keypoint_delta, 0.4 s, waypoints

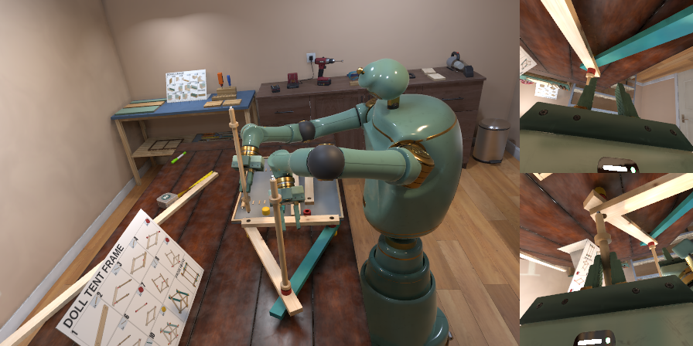R -130 633 1054, -20 70 -68, 96 0 -28, 14. L 17 666 857, 5 70 -71, 100 1 7, 34. Base. Camera 825, -6 48 88, 99 12 0

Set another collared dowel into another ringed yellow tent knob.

R500500502514499496486499504 L500499501500501501500501501 B499531500
